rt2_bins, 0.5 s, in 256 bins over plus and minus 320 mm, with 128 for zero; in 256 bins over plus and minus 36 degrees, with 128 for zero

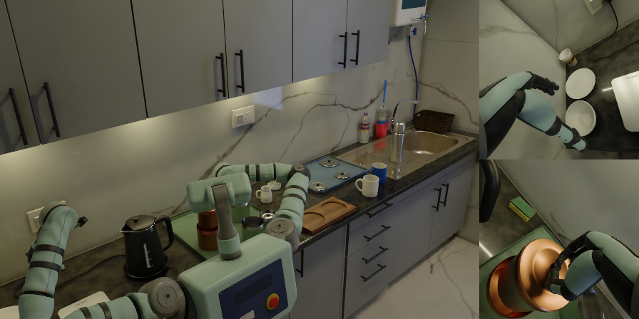R 552 -247 199, 5 0 -100, 99 10 5, 3, tips 16 27 91, 16 48 92, 6 38 53. L 346 429 350, 0 0 -100, -87 -50 0, 81, tips 13 10 103, 18 -89 104, 3 -90 105. Base. Camera -772 583 1060, 73 -56 -39, -62 -78 -5

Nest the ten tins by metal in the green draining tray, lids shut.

0 128 128 105 128 128 128 255 128 128 128 128 128 128 128 128 128 128 128 128 128 128 128 0 128 128 128 128 128 128 128 128 128 128 128 128
